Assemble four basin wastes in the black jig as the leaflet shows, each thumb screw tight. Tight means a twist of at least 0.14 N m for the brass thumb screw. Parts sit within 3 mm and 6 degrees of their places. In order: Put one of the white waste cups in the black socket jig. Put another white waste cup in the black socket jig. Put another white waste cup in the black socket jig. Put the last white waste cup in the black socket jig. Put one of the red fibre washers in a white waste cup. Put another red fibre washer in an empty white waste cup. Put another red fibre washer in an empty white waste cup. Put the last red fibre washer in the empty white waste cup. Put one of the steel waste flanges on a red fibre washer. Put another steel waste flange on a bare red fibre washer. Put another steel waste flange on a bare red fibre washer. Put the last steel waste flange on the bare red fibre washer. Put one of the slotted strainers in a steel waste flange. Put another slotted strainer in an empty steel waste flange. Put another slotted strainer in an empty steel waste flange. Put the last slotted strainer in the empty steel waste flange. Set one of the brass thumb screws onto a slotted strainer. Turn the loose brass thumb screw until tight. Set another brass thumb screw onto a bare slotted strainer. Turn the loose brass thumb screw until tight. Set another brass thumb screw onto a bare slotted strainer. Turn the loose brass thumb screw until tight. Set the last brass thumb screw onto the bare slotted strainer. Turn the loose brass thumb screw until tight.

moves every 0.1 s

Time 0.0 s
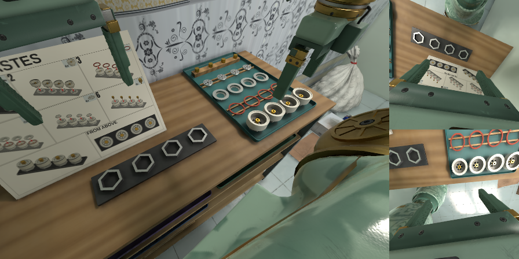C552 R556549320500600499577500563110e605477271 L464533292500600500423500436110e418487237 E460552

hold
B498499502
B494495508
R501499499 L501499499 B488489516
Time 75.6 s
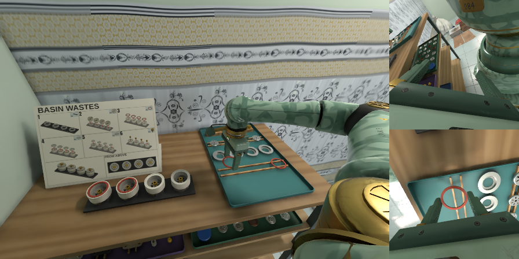C533 R535606356502600500475501597061e600542323 L468629251584545530493563423110e441616166 E457533

R449492486500497500500
R448493486500497500500e463501525
R447495486e458500524
R448497485500498501500e457499521
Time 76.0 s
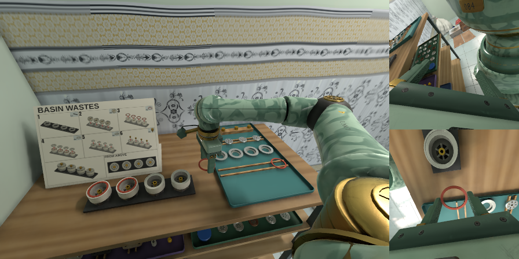C533 R512603351503600500472501596061e583543334 L468629251584545530493563423110e442616166 E457533

R449500485499497501500
R448499486500497500500
R448500486500497500500
R448500486
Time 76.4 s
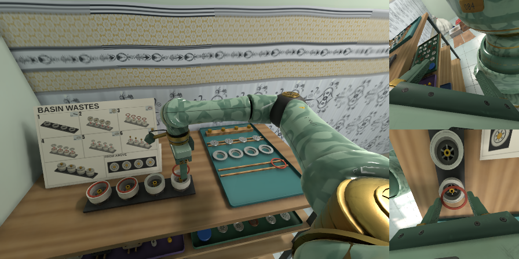C533 R489603345503600500467501595061e562543341 L468629251584545530493563423110e442616166 E457533

R448500486500498501500
R451501486501497501500
R463507489
R478512494500499501500
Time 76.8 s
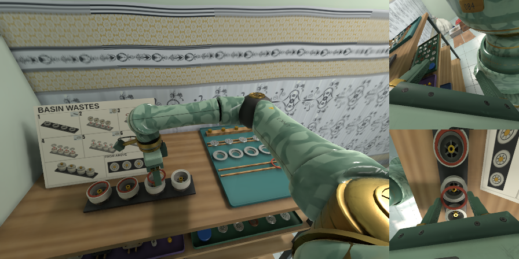C533 R470605340503600501465500594061e542544342 L468629251584545530493563423110e442616166 E457533

R491509498
hold
R500500500
hold
hold
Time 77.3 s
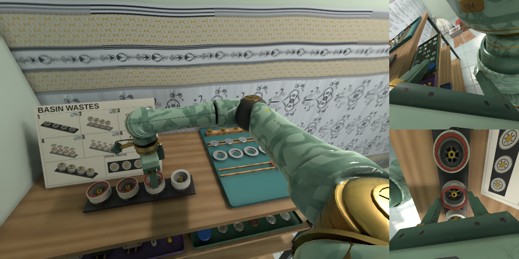C533 R469607340503600501464500593061e540545342 L468629251584545530493563423110e442616166 E457533

R501501500
R501502500
R501504500
R500505499
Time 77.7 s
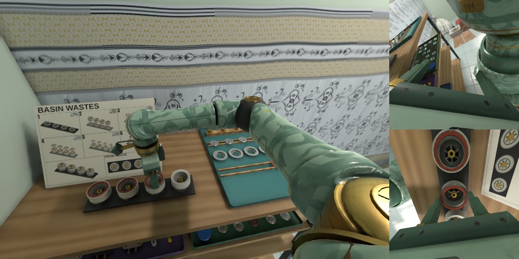C533 R469608340503600501464500593061e540546342 L468629251584545530493563423110e442616166 E457533

R500504499
hold
R500500500
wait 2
R500499500500500500510
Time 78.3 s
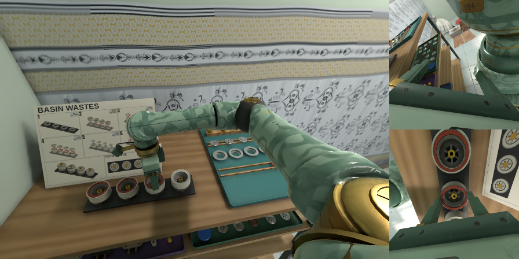C533 R469609340503600501464500593061e540547342 L468629251584545530493563423110e442616166 E457533

hold
hold
hold
R501499499
R504490500
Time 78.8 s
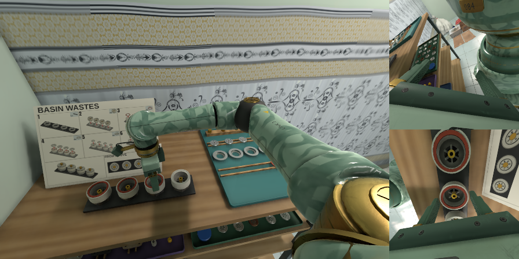C533 R469609340503600501464500593071e540547342 L468629251584545530493563423110e442616166 E457533

R509480502
R524481506500501500500
R540489510500502500500
R549496512500502500500
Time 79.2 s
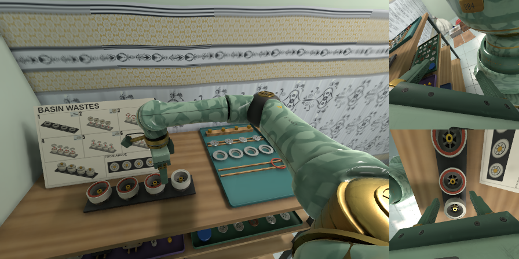C533 R479603342502600501466500594071e550543342 L468629251584545530493563423110e442616166 E457533

R551498513500502500500
R550499513
R550500512499502499500
R551501512499502499500
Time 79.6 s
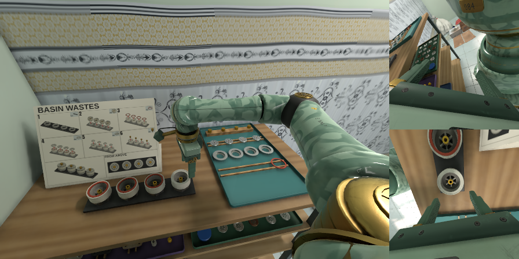C533 R501602347502600500468500595071e572543339 L468629251584545530493563423110e442616166 E457533

R551501513500502499500
R550501513500502499500
R550503512500502500500
R550505512500502500500
